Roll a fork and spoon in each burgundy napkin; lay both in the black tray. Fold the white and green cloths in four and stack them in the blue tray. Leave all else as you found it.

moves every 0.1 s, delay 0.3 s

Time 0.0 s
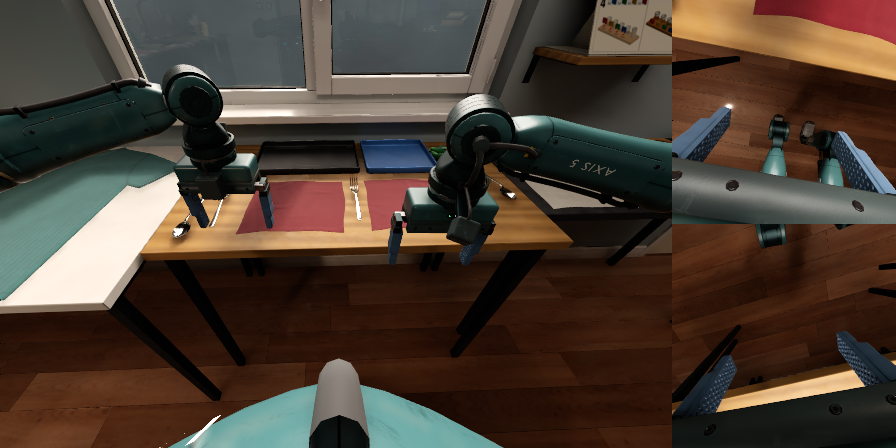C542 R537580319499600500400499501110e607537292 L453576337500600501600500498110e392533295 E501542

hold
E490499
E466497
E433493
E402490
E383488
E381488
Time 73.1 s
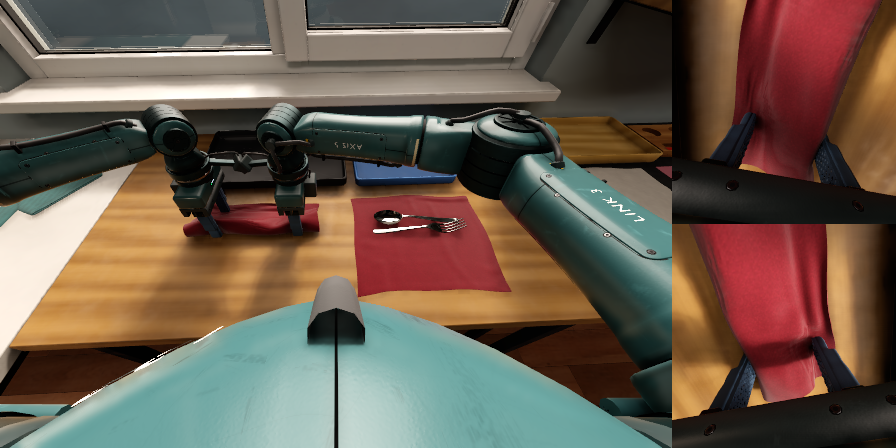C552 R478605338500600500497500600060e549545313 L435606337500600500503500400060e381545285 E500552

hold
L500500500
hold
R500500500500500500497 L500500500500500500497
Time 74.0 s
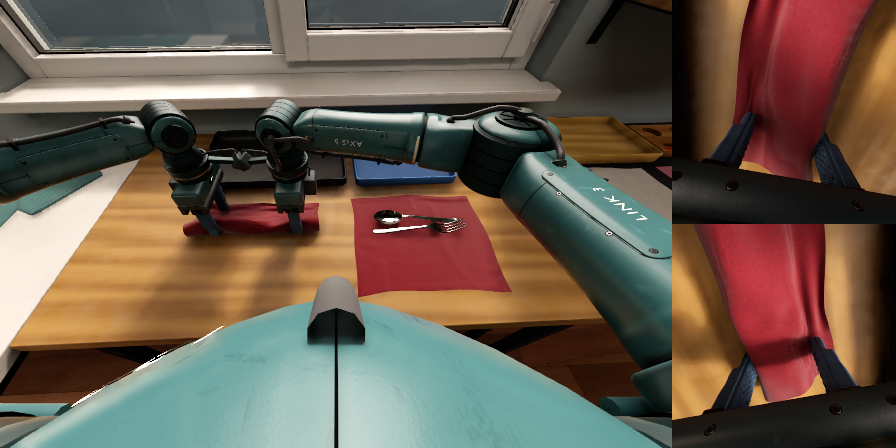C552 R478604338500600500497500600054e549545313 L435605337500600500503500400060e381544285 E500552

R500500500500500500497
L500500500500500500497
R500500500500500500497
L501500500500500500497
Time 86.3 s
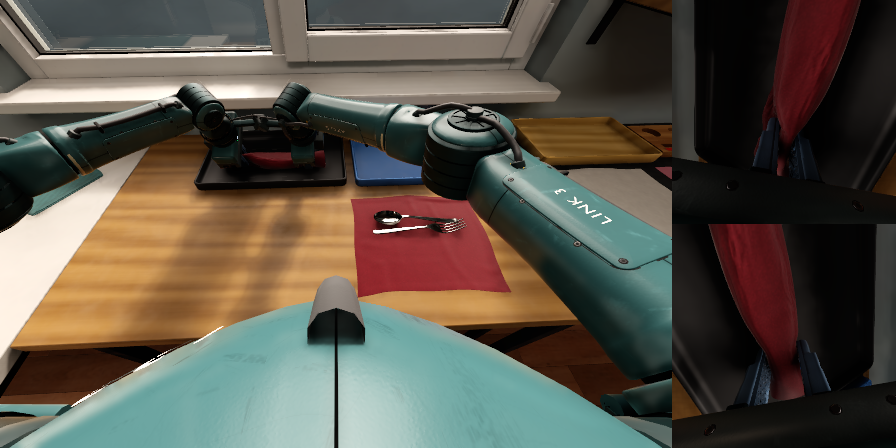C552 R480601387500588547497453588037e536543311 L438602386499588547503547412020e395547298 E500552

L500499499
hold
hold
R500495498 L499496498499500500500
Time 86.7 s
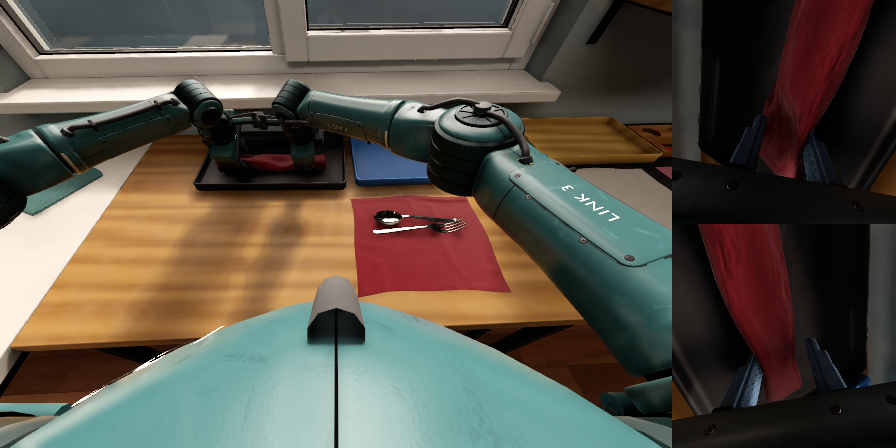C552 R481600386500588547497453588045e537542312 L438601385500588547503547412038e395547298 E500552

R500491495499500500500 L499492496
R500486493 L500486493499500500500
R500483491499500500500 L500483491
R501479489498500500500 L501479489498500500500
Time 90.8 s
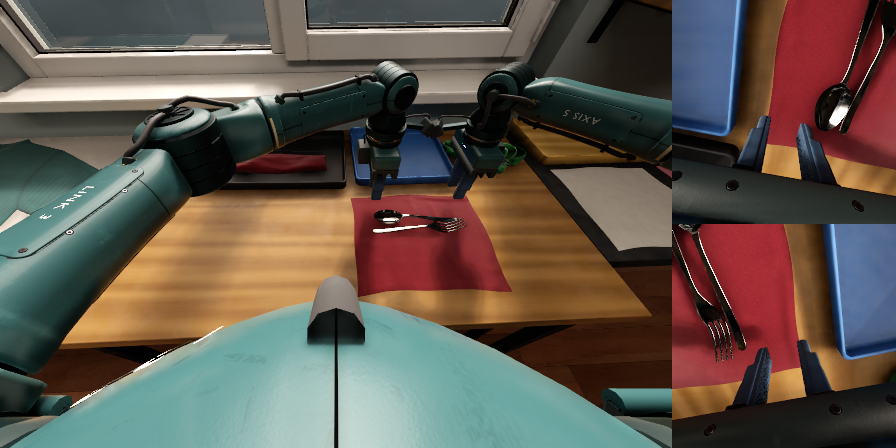C552 R565599352500600500497500600029e610539292 L520599351500600500503500400030e455544313 E500552

R500509500 L500509500
R500505500 L500505500
hold
L500500500
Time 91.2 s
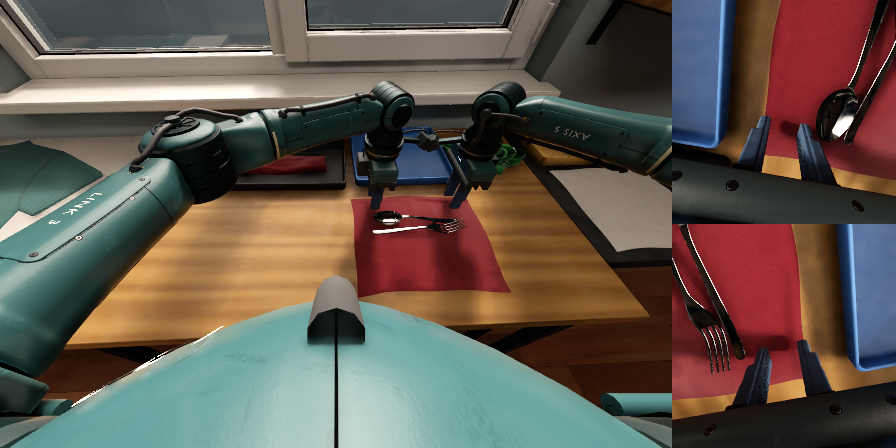C552 R565604352500600500497500600029e610541292 L520605351500600500503500400030e455547312 E500552

hold
R500500500 L500501500
R500504500 L500504500
R500508500 L500507500
R500507500 L500507500
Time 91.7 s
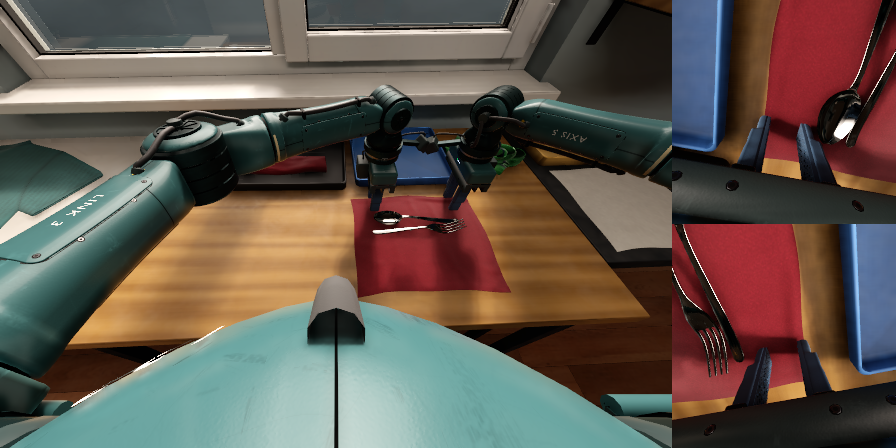C552 R565605352500600500497500600029e610541292 L520605351500600500503500400030e455547312 E500552

R500505500 L500505500
hold
L500504500
hold
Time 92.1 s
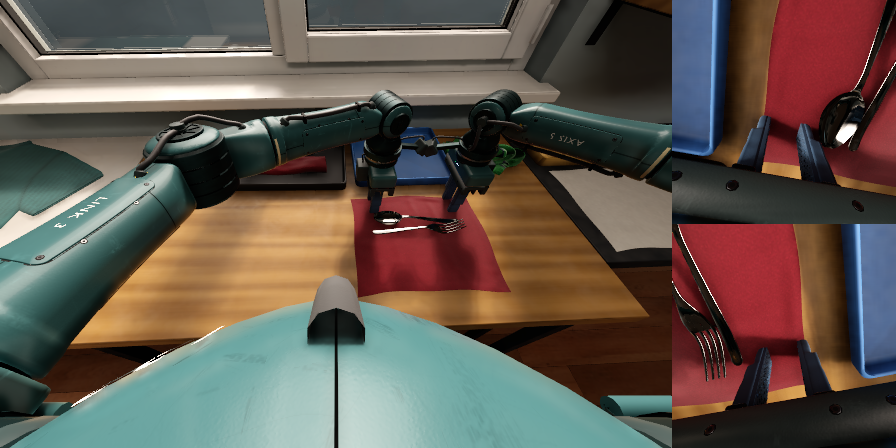C552 R565606352500600500497500600029e610542293 L520607351500600501503501400030e456548312 E500552

R500504500
hold
R500503500 L500503500
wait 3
R500504500500500500492 L500503500499500500492
hold
L500504500
R501503499499500500492 L500504500500500500492
hold
R501504500499500500494 L500503499499500500494
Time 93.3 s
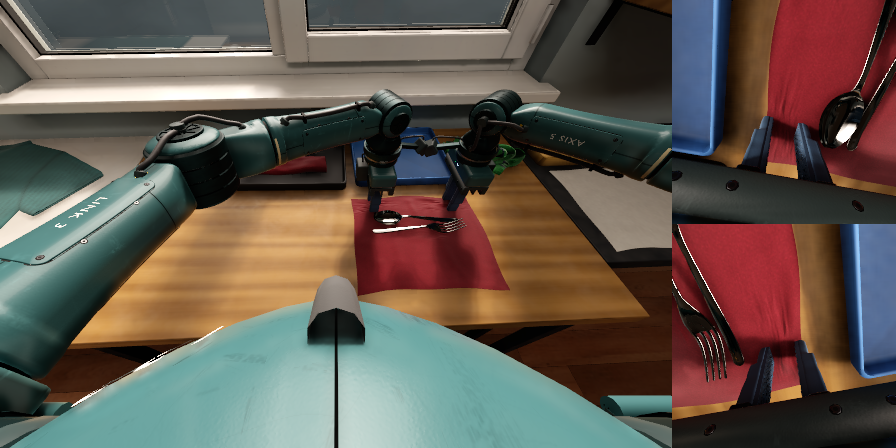C552 R565606352500600501497499600022e610542292 L520607351500600500503500400022e456548312 E500552

hold
R501504499499500500497 L500504500499500500497
hold
R501504500500500499497 L500504500500500501497
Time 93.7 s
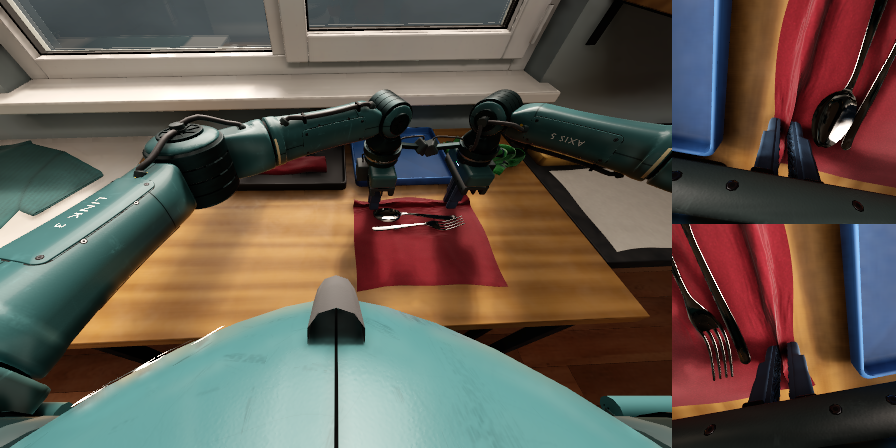C552 R565606352499600500497500600006e610542292 L520607351500600500503500400007e455548312 E500552

hold
hold
R501504500499500500500 L500503500499500500500
hold
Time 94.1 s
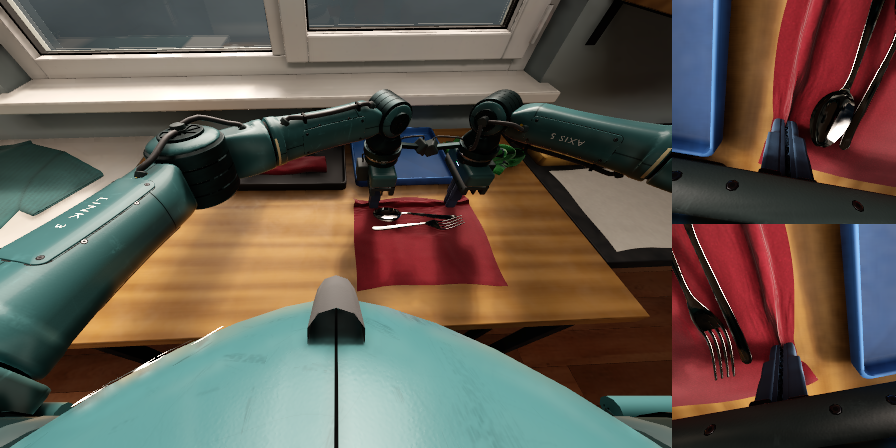C552 R565606352500600501497499600001e610542292 L520607351500600501503501400001e456548312 E500552

hold
L500504500
hold
hold
hold
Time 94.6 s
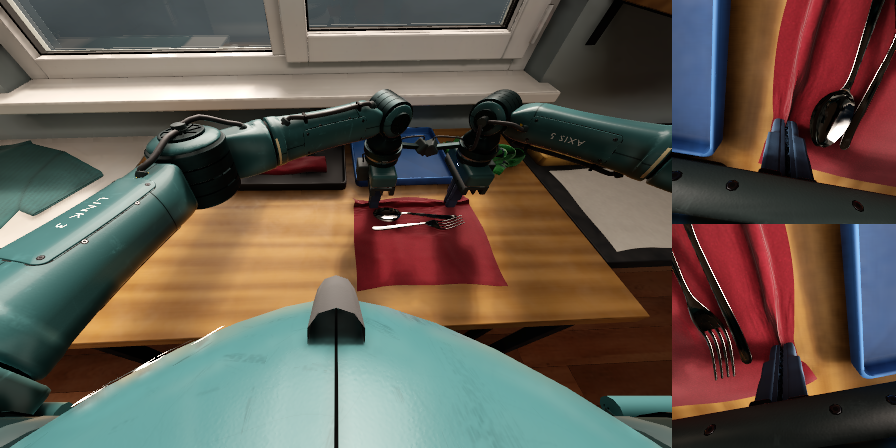C552 R565606352500600500497500600001e610542292 L520607351500600500502500400001e456548312 E500552

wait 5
R501502499500500500500 L499501499500500500500
R501499499501500500500 L499499499501500500500
R501496499502500500500 L500495499502500500500
R500492499503500500500 L500491499503500500500
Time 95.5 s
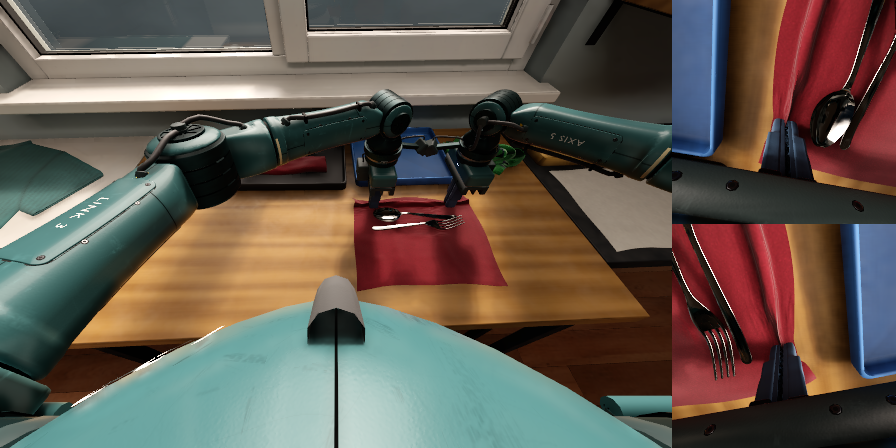C552 R565606352500600501497499600001e610542292 L520607351500600500502500400001e455548312 E500552

R500490498504500500500 L499489498504500500500
R500491496505500500500 L499490498504500500500
R500493495505500500500 L500492496505500500500
R500495495506500500500 L500494495505500500500
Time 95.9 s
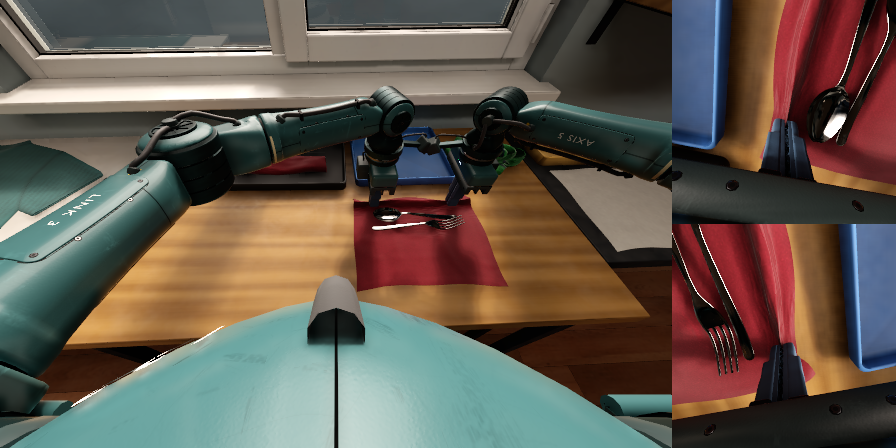C552 R565603351500600505497495600001e612541290 L520603350500600505502505400001e453547313 E500552

R500495495506500500500 L500495495506500500500
R500495495506500500500 L500495495506500500500
R500495495506500500500 L500495494506500500500
R500496495506500500500 L500496494506500500500
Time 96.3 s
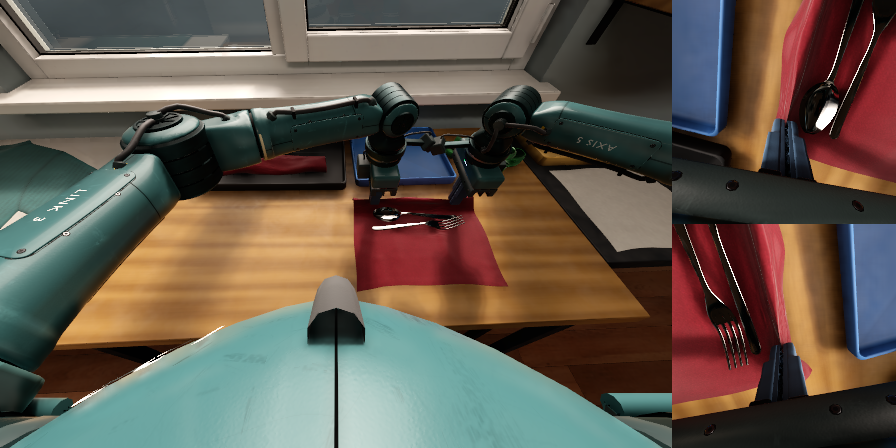C552 R565600349500599514497486599001e616540286 L520600348500599513502513401001e450545313 E500552

R500497494506500500500 L500498494506500500500
R500499494506500500500 L499499494506500500500
R500500493506500500500 L499499493506500500500
R500500493505500500500 L500499493506500500500
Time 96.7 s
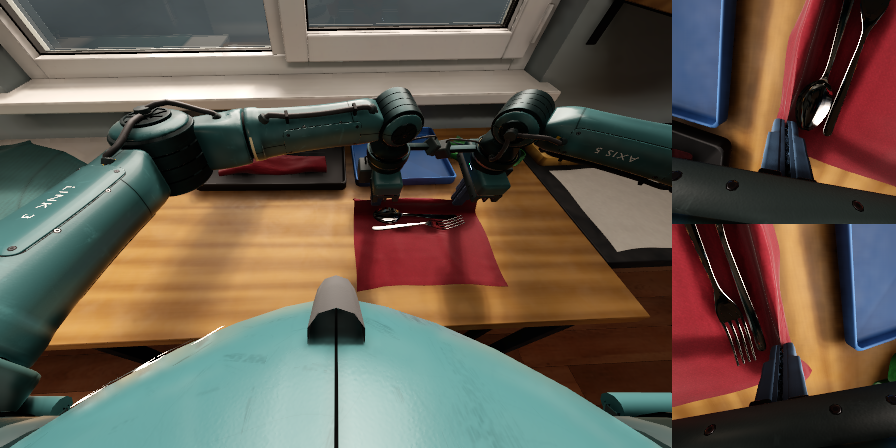C552 R565598346500597523497477597001e619539282 L520599346500597522502522403001e447544314 E500552

R500500493505500500500 L500500493506500500500
R500500493506500500500 L500500493506500500500
R500500493506500500500 L500500493506500500500
R500500493506500500500 L500500493506499501500
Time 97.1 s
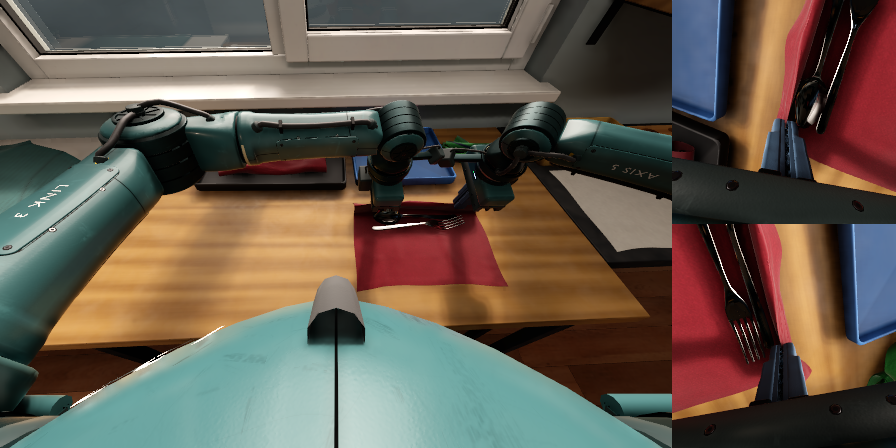C552 R565598343500595531497469595001e622540277 L520598343501595531502531405001e445544314 E500552

R500500493506500500500 L499500493506500501500
R500500491506500500500 L500500491506500500500e499497500
R500501489506500500500 L500501490505500500500e501497500
R500502488505500500500 L500502488505500500500e501500500
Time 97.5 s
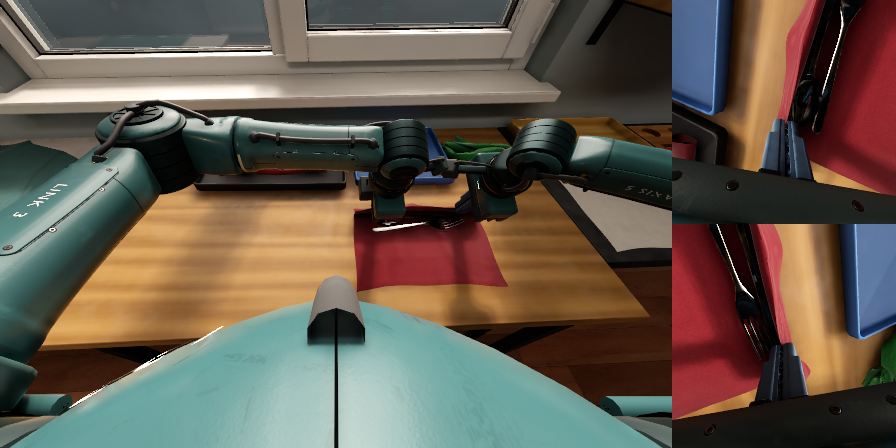C552 R565598340500592540497460592001e624540273 L520598339500592540502540408001e445544314 E500552

R500502489504500501500 L500502489504500500500e502501500
R500502491504500500500 L499502491504500500500e502501500
R500502493503500500500 L499502493e501501500
R500501495502500500500 L500501494502500500500e501500500
